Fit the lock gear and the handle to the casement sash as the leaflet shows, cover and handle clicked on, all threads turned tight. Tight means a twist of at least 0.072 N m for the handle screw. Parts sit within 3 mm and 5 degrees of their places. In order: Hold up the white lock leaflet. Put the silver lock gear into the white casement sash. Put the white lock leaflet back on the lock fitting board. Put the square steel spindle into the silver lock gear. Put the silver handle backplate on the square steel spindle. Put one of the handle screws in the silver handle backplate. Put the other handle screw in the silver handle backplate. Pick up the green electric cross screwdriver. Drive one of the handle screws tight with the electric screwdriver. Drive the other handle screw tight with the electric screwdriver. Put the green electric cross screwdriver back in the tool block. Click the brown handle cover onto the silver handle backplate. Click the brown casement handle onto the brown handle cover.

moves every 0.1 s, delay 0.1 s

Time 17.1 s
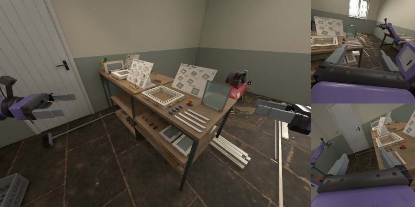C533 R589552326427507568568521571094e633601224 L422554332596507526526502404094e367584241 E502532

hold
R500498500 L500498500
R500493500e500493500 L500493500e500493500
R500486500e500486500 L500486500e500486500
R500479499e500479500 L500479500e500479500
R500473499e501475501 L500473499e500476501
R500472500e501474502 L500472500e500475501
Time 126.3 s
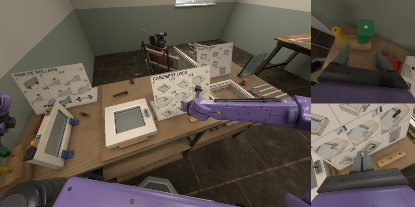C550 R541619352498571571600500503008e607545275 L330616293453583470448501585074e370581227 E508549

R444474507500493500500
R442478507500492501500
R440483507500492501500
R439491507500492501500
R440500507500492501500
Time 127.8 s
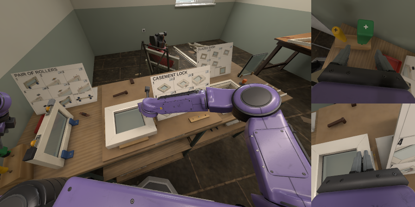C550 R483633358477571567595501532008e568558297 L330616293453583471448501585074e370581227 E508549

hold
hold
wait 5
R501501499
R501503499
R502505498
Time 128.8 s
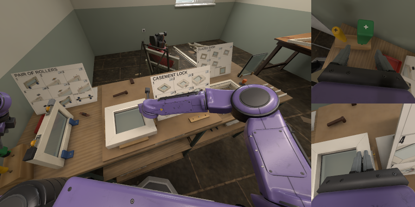C550 R483634358476571567595501532008e568558297 L330616293453583470448501585074e370581227 E508549

R501507499
R501506499
R500504500
R500502500
hold
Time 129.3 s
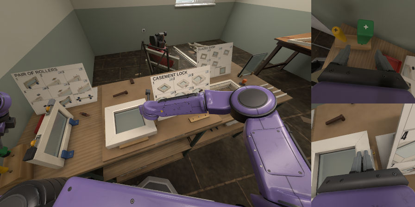C550 R483636358476571567595501532008e568560297 L330616293453583470448501585074e370581227 E508549

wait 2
R501501499
R501502499
R501504499
R500505500
R500505500
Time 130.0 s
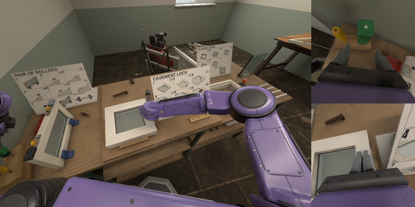C550 R484637357476571567595501532008e568560297 L330616293453583470448501585074e370581227 E508549

R500504500
hold
hold
hold
R500501500
R500502500
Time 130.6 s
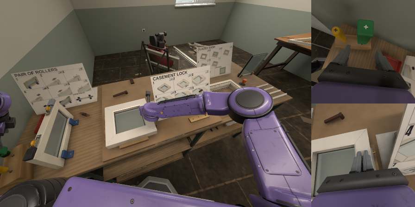C550 R483639357476571567595501532008e567561297 L330616293453583470448501585074e370581227 E508549

hold
R501501500499500500515
hold
R501500500500500500500
hold
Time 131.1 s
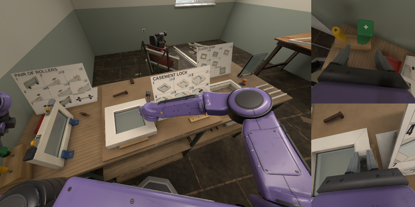C550 R483639357476571566595501532023e567562297 L330616293453583470448501585074e370581227 E508549

hold
hold
R500495500
R500489500e499491498
R503477500500501500500
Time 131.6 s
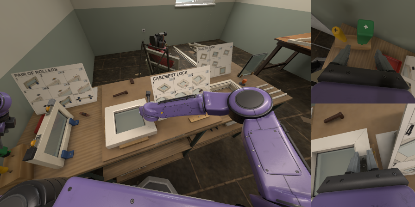C550 R483638357477571567595501532023e567560297 L330616293453583470448501585074e370581227 E508549

R506466499500502500500
R513455500500503500500
R518449499500505500500
R527448499500506500500
R534450498500506500503
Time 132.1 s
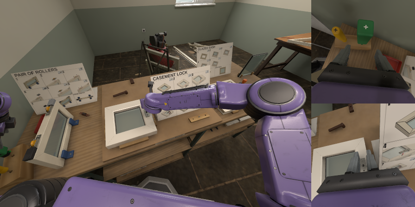C550 R490618357480571568596501527023e574548292 L330616293453583470448501585074e370581227 E508549

R542456498500506500500
R548463498499506499500
R554473498499507499500
R558482497499507499500
R561494497500507500500
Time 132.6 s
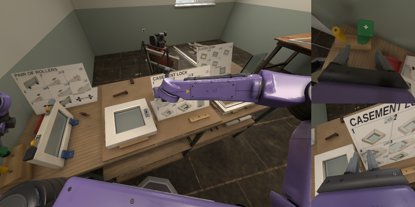C550 R512602356487571569598500517026e592540282 L330616293453583470448501585074e370581227 E508549

R562503497500506500503
R562513497500506500500
R560520497500506499500
R557527496499507499500
R555531496499507499500
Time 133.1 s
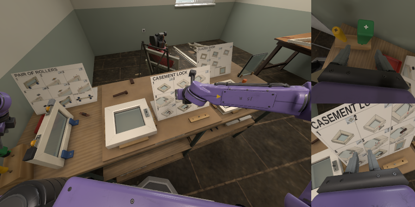C550 R537606355493571571600501509029e607543273 L330616293453583470448501585074e370581227 E508549

R552535496500507500500
R550538497500507500500
R547541497500507500500
R545543497500506499500
R542545497500506499500
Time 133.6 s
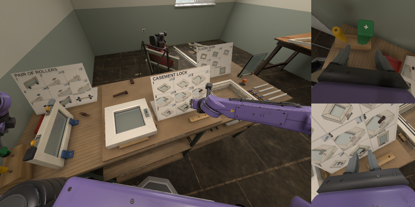C550 R563625353502571571600500497029e621554264 L330616293453583470448501585074e370581227 E508549

R538546497500506500500
R531543498500505500500
R523538498500504500500
R513527498
R506517499
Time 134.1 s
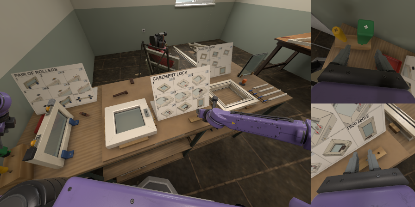C550 R576644352507571570600500490029e624564262 L330616293453583470448501585074e370581227 E508549

hold
R500503500
hold
hold
hold
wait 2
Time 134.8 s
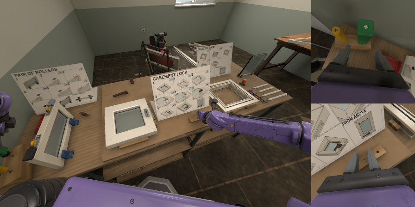C550 R576646352507571570600500490029e625565263 L330616293453583470448501585074e370581227 E508549

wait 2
R500503500
R500506500
R500511499
R500514499
R500513499500501500500
R500509500
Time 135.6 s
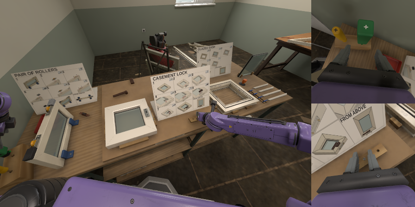C550 R576650352507571570600500490029e624567265 L330616293453583471448501585074e370581227 E508549

R500504500
hold
hold
R500500500500500500471
hold
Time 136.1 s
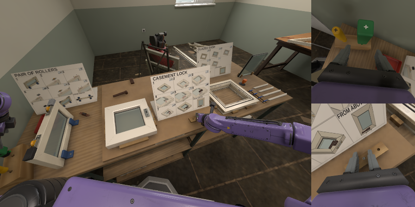C550 R576652352507571570599500489028e624567265 L330616293453583471448501585074e370581227 E508549

hold
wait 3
R500499500
R500497500
R500493500
R500489499
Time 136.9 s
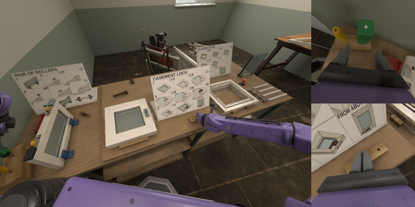C550 R576651352507571570599500489008e624567265 L330616293453583470448501585074e370581227 E508549

R500484500
R498480500500499500500
R490474500500498500500
R479471499500497500500
R465471499500495500500
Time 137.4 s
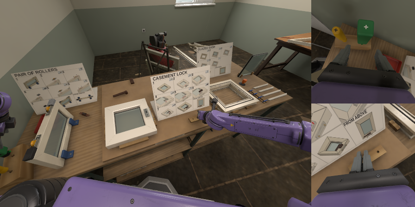C550 R575644352507571570600500491008e624563263 L330616293453583470448501585074e370581227 E508549

R453474498500493500500
R445478498500492500500
R441481498500491500500
R440484498500491500500e470484527
R439487497500492501500
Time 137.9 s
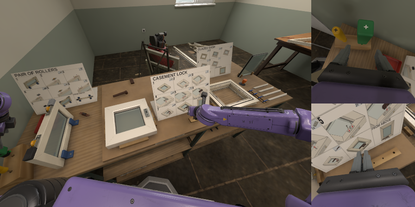C550 R551631351498571571600500502008e614554273 L330616293453583470448501585074e370581227 E508549

R439489497500492501500
R438491497500491501500
R438492497500491500500
R438494497500491500500
R438496497500491501500
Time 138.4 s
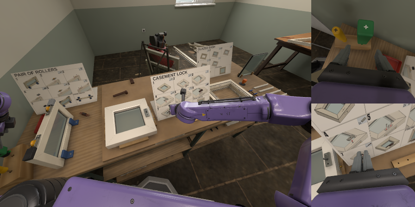C550 R522627350489571570599500516008e597551285 L330615293453583471448501585074e370581227 E508549

R438498496500491501500
R439503496500491501500
R442507497500492501500
R452513497500493501500
R464515498500495501500
